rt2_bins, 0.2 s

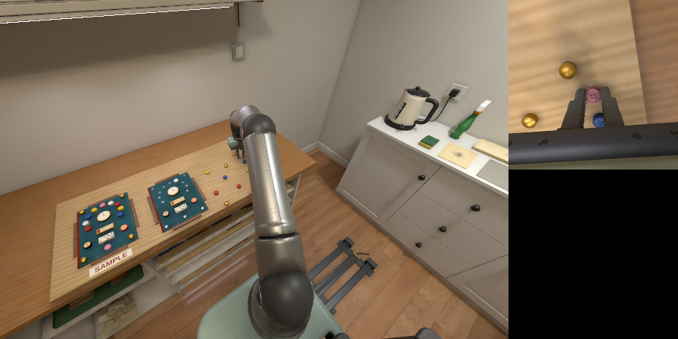R 666 -253 30, 0 0 -100, -19 -98 0, 20. Base. Camera 0 105 699, 58 -39 -72, -56 -83 0

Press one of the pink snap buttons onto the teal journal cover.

0 128 128 128 128 128 128 255 128 128 128
